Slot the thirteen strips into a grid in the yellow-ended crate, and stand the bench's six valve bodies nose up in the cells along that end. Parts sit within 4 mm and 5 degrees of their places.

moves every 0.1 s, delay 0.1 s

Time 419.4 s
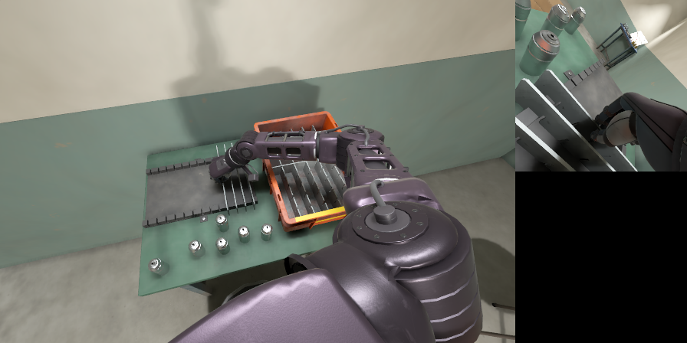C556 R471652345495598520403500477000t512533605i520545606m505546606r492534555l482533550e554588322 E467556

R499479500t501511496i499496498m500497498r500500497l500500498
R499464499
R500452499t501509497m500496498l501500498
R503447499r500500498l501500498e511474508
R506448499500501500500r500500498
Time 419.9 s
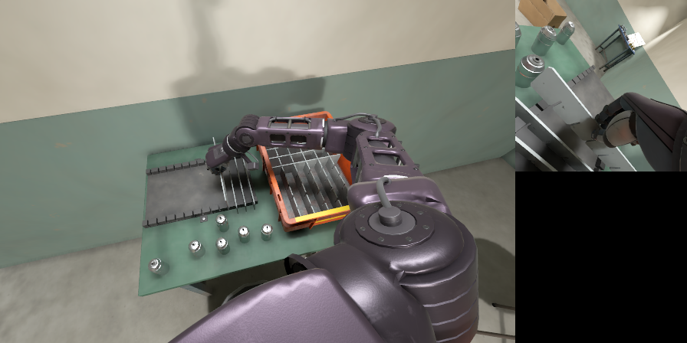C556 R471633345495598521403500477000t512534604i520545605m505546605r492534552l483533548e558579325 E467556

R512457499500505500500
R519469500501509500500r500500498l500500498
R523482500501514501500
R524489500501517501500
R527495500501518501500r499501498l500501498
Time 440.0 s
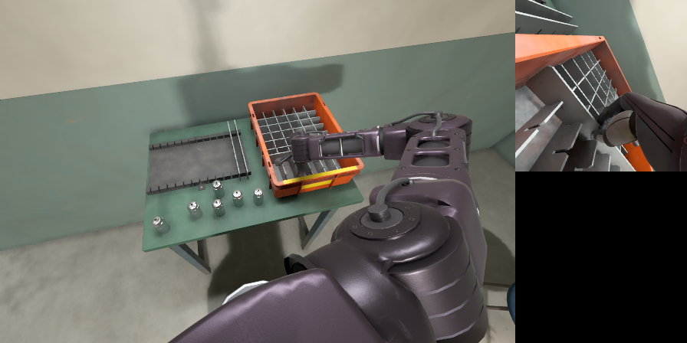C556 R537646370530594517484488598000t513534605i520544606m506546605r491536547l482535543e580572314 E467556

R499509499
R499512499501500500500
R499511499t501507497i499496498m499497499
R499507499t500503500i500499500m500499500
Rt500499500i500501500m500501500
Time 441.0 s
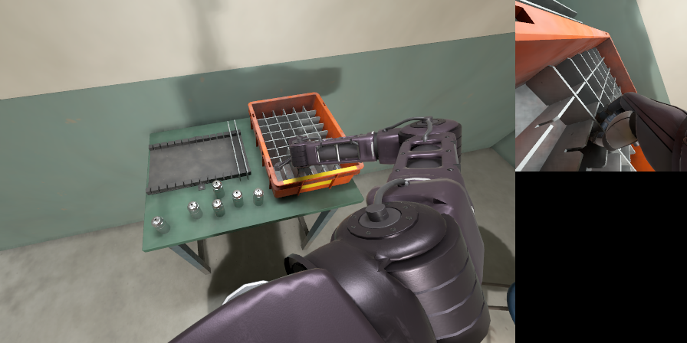C556 R537651370530594517484487598012t513527605i520551606m506552605r491536548l482535544e579575314 E467556

Rr500500503l500499503
Rr500500503
Rl500500501
Rr500500502
Rl501500501
Rl501500501
Rl500500501
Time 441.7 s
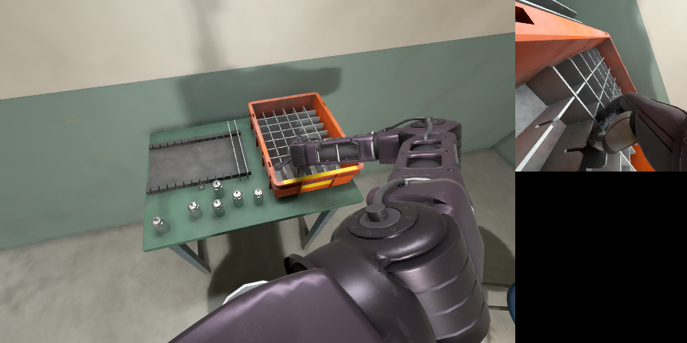C556 R537651370530594517484487598014t512526605i520553606m505552605r491535554l482533549e579575314 E467556

R500498500r500499501l500500501
R500489499l500500501
R499478499
R499463499
R498452500500499500500
R494453500499497500500
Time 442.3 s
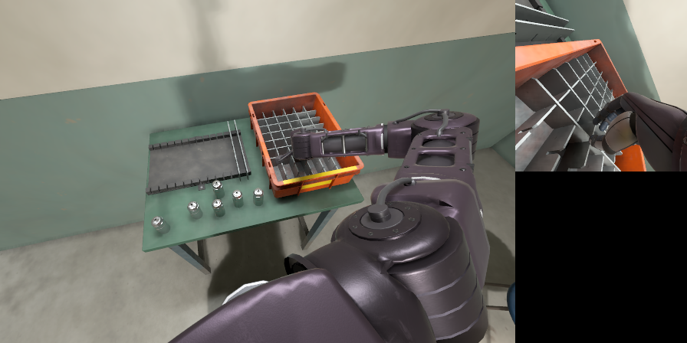C556 R537637370530594518483487598014t512526605i520553606m505552605r491534555l482533550e583568313 E467556

R489463500499494500500
R485477501499488500500
R484488501498484499500
R483496501498482499500
R482499501498481500500
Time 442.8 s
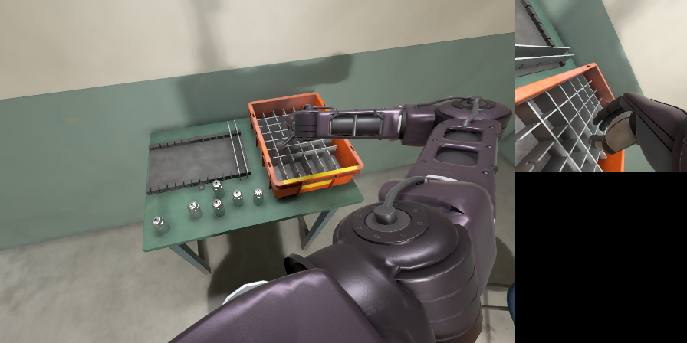C556 R530626371526594521462490592014t512526605i520553606m505552605r491534555l482533550e585563313 E467556

R480500501498480500500
R480500502498481499500
R479501502498481499500
R479502501497481500500
R480501501497481500500
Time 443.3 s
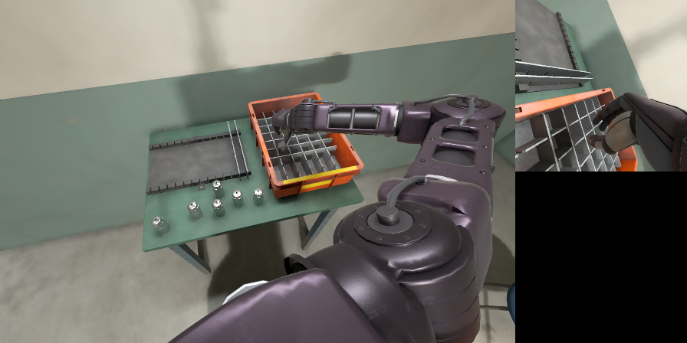C556 R519626372519595525433494574014t512526605i520553606m505552605r491534555l482533550e583564314 E467556

R480501501498481500500
R480501501498481500500
R480501501498481499500
R480501502498481499500
R480502502498481499500e487501510
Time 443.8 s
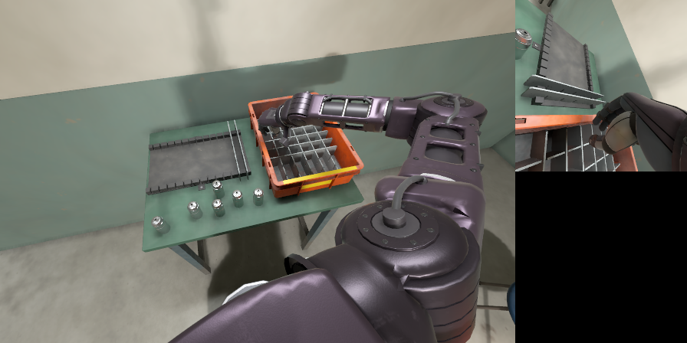C556 R509627373511596526412497547014t512526605i520553606m505552605r491534555l482533550e578566318 E467556

R480503502498481500500e487499510
R480504501498481500500
R478505501498481499500
R475508502498480499500
R470512502498480500500
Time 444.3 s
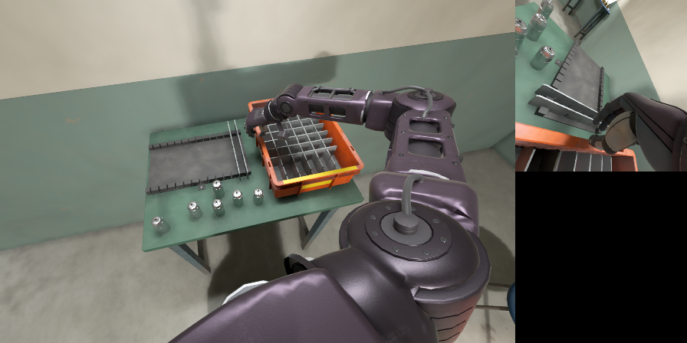C556 R497630375503597524401500514014t512526605i520553606m505552605r491534555l482533550e569567324 E467556

R467515503498481500500
R466518503498481499500
R468519503499482499500
R475516501499485500500
R482511500499489500500
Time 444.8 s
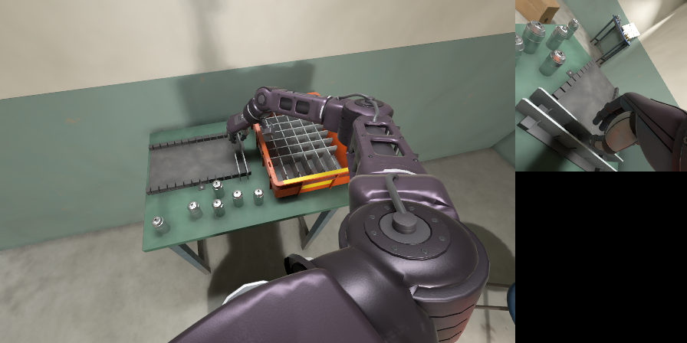C556 R481639377496598520402500482014t512526605i520553606m505552605r491534555l482533550e550577329 E467556

R491505499
R497501499
R500499499501500500500
hold
R500500499
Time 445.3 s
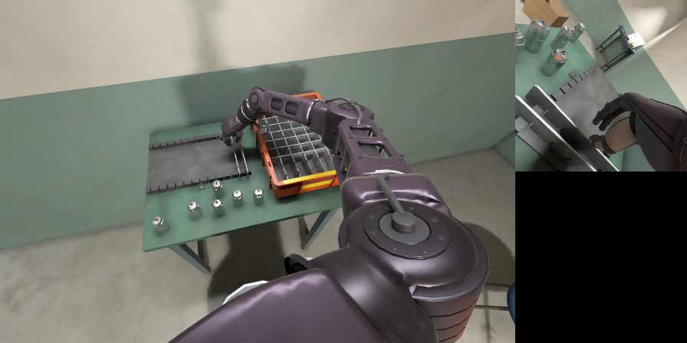C556 R479640377495598520403500477014t512526605i520553606m505552605r491534555l482533550e546578329 E467556

R500506499
R500512499
R499518499
R499520499
R499519499
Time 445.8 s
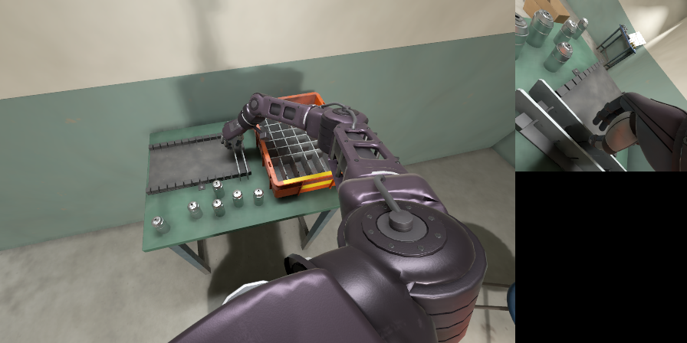C556 R479647377495598520403500477014t512526605i520553606m505552605r491534555l482533550e543582328 E467556

R499515499
R499508499
hold
hold
R500499499t500506500i500493500m500495500
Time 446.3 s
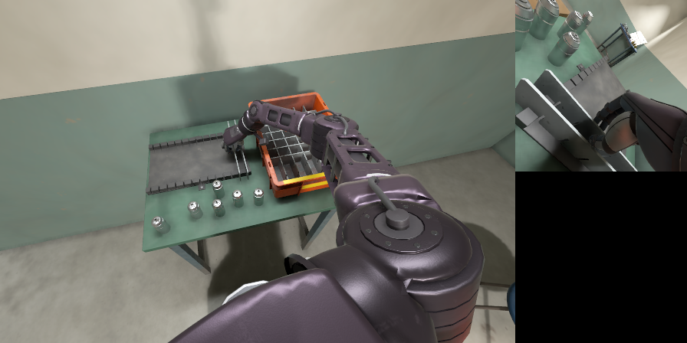C556 R479652377495598520403500477014t512526605i520553606m505552605r491534555l482533550e540584328 E467556

hold
Rt500506500i500492499m500495500
Rt500506500i499493499m500495500
R499498499t500506500m500495500
R499490499t500502499i499498499m500500499
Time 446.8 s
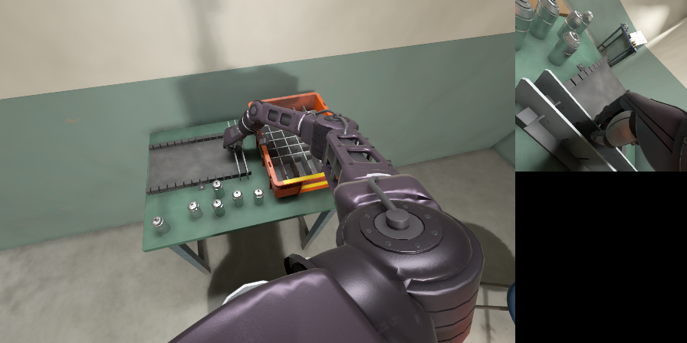C556 R479651377495598520403500477000t512532606i520545606m505545606r491534555l482533550e540584328 E467556

R500479499t501507497i499497498m500499498r500500499
R500463499t502511495i499495497m500497497r500500497l501500498e516479506
R501452498i499495498e519473507
R503446497t501509497e520472506
R506448496500501500500r500500498l501500498e521474503
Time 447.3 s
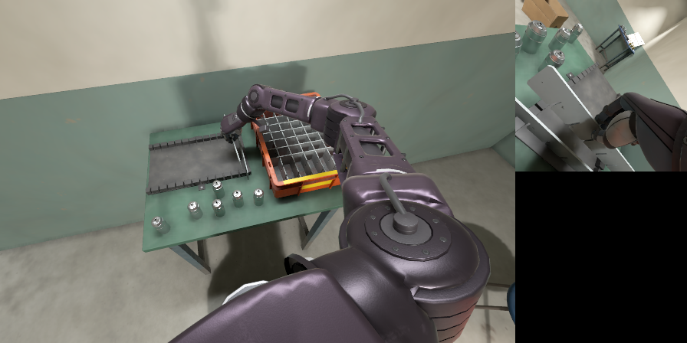C556 R479632377495598521403500477000t512534604i520544605m506546605r491534553l482533548e548574330 E467556

R511457495500505500500r500500498
R517469493501509500500r500500498l500500498
R521481492501513501500
R522488492501517501500r500500498l500500498
R523494492501519501500
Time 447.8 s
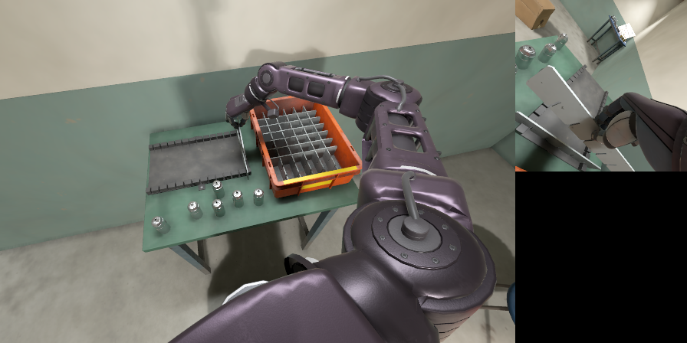C556 R488618374499597523400500496000t512533604i520544605m506546605r492533550l482533545e563565327 E467556

R524497491501518501500
R526499490501518501500r500501498l500501499
R528499490501519501500
R528500490501519501500
R528500490501518501500
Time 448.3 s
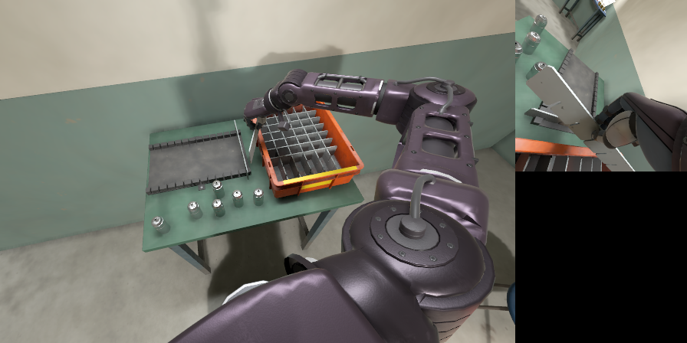C556 R502617370505597524404497529000t512533604i520544605m506546605r492534548l482534544e577561320 E467556

R528500490501518501500t502509497m499496499r500501499l500501499
R528500490501519501500
R528500491501519501500
R528499491501519501500
R528500491501519500500
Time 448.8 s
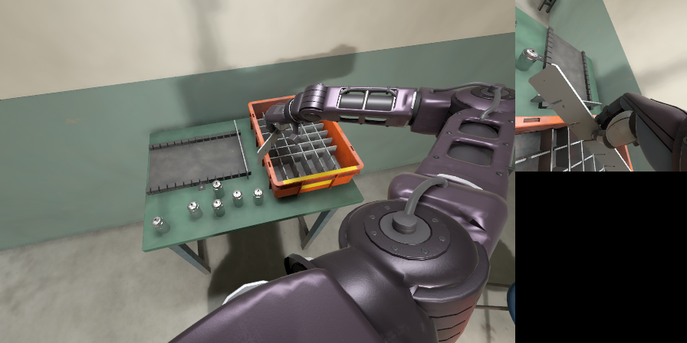C556 R518617366511597524419495559000t512533604i520544605m505545605r492535547l481535543e588557311 E467556

R528500491501519500500
R528500491501519501500
R527500491501519501500
R527500491501519501500
R526500491501518500500
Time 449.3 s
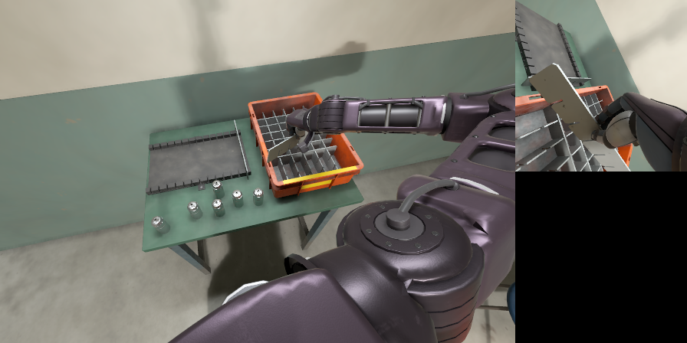C556 R533618361517596521444492583000t512533604i520544605m505545605r492535547l481535543e594552304 E467556

R521500493501514500500
R514500495501510500500
R507500497
hold
hold
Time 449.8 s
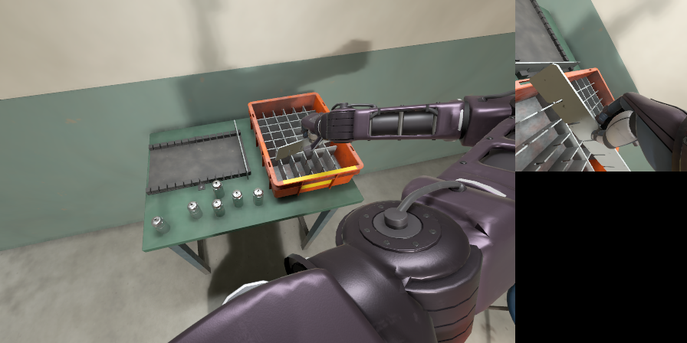C556 R540618359520596519457491590000t512533604i520544605m505545605r492535547l481535543e596549301 E467556

hold
hold
R498507500502500496500
R497515500505501493500
R496521501505504493500
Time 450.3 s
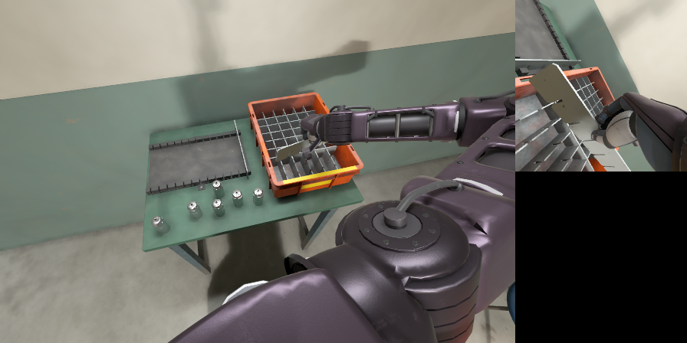C556 R540621359525594522457490590000t512533604i520544605m505545605r492535547l481535543e594552303 E467556

R496524501503507495500
R497527502501511497500
R498527502501513499500
R498522502500514499500
R498515502500512500500
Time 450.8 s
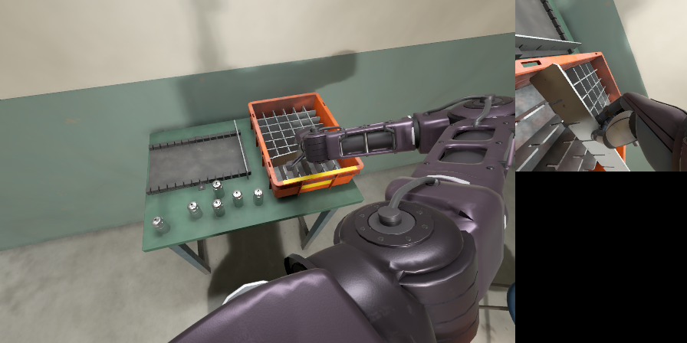C556 R539634360534592519475490596000t512533604i520544605m505545605r492535547l481535543e587562311 E467556

R498513501500507500500
R499514499
R500515499e495504504
R499517499
R499515500
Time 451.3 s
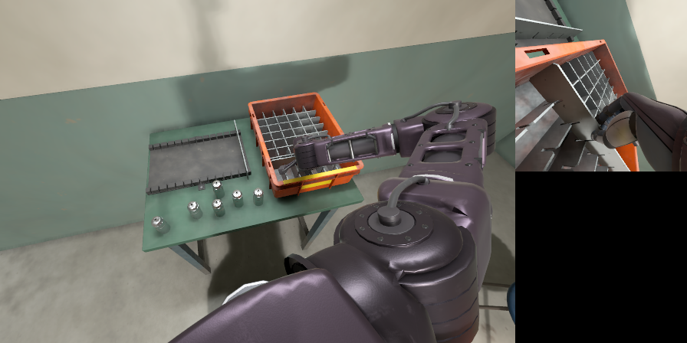C556 R539642361534592517481489598000t512533604i520544605m505545605r492535547l481535543e583566314 E467556

R499513499
R499507499
Rt500509497m500496498r500501500
hold
hold
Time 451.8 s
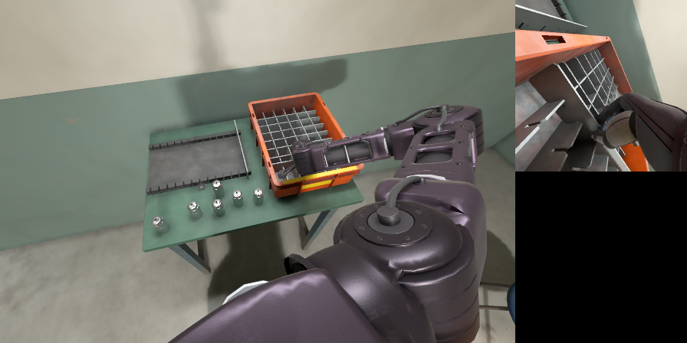C556 R539646361535592517481490598000t512533604i520544605m505545605r492536547l481535543e582568314 E467556

R499504499
R499509499
R499512499501500499500
R499512500t501507498i499497499m500497499
Rt500502500i500499500m500499500
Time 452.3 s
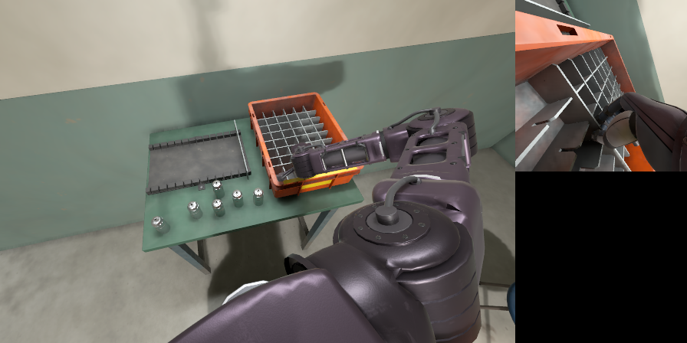C556 R539650361535592517481489598000t512533604i520544605m505545605r492536547l481535543e580571315 E467556

R499502499t500499500i500501500m500501500
Rt500497500i500503500m500504500
Rt500495500i500505500m500505500
R500500500t501494500i500508500m500506500r500500503l501498502
Rt501496500i500506500m500504500r500499503l500499502
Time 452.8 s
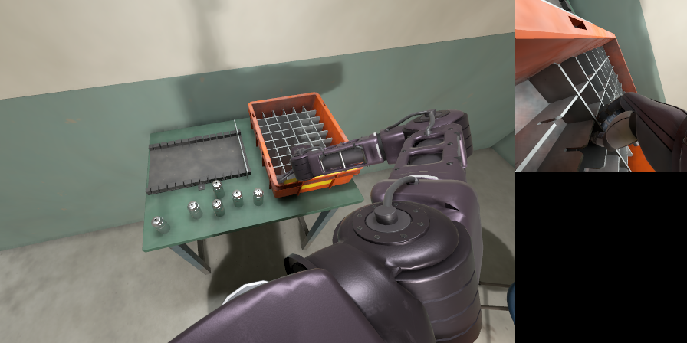C556 R539651361535592517481489598009t512528605i520549605m505550605r492536548l482535543e580571315 E467556

Rr500498506l500498505
Rl500499503
Rr500500503
Rr500500502l501500501
Rl501500501
Rl500500501
Rr500500501l500500502
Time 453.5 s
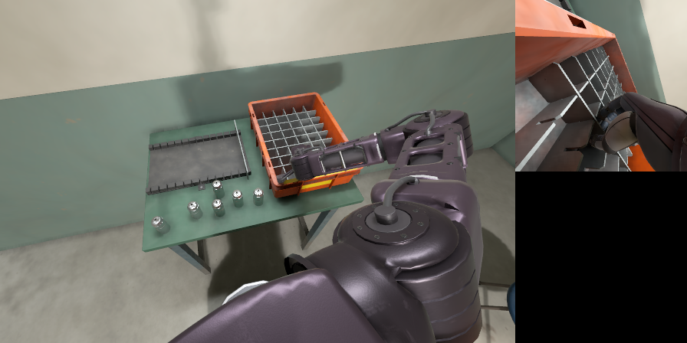C556 R539651361535592517481489598014t512526605i520553605m505553605r492534555l482533549e580571315 E467556

hold
R499498499
R499490499
R499478499
R499463500
R499453500
R495453501500497500500
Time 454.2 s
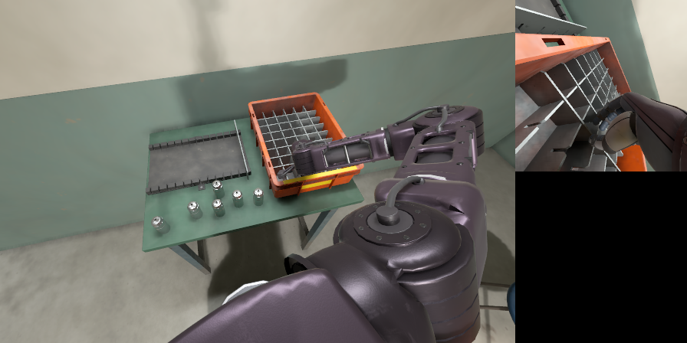C556 R539640361535592517481489598014t512526605i520553605m505553605r492534555l482533550e584564313 E467556

R490461502499494500500
R486476503498489500500
R485488504498484500500
R485496505498482500500
R484499505497482500500
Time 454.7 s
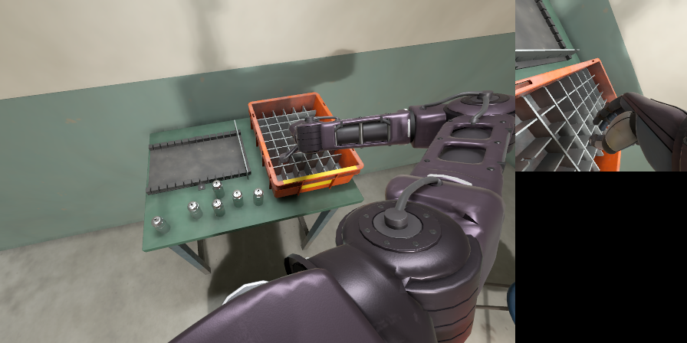C556 R533626362531592521463491592014t512526605i520553605m505553605r492534555l482533550e587559311 E467556

R482500505497481500500
R481500505498481500500
R481501505498481500500
R481501505497481500500
R481501505497481500500
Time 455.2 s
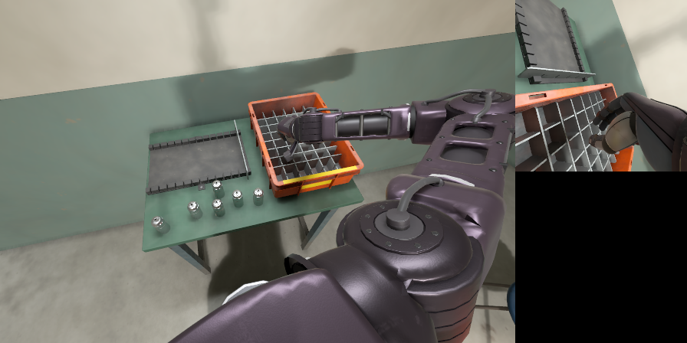C556 R524626366524594526434496575014t512526605i520553605m505553605r492534555l482533550e586560312 E467556

R481501506497481501500
R481501506497481501500
R482502505497482500500
R482502505498482500500e489499510
R482502505498481500500
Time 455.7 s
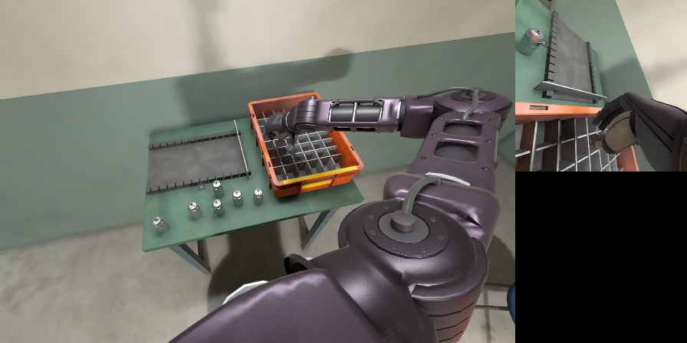C556 R514627369514595527413499549014t512526605i520553605m505553605r492534555l482533550e582561316 E467556

R482502506497481500500
R482504505497481500500
R479506507498481500500
R476509508498481500500
R472512509497481500500
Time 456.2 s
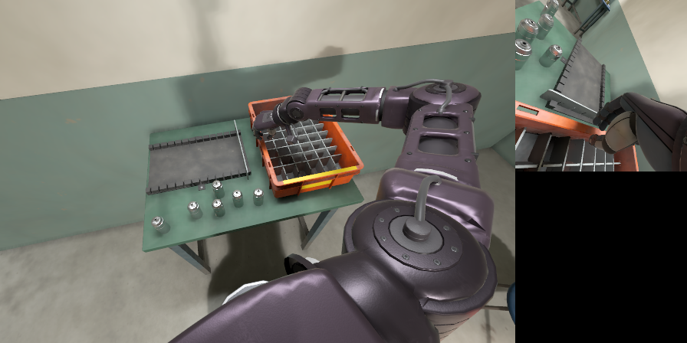C556 R504630373505596526401500517014t512526605i520553605m505553605r492534555l482533550e572563323 E467556

R469516509497481500500
R468518509498481500500
R471518508498482500500
R477515505498485500500
R484510503499490500500
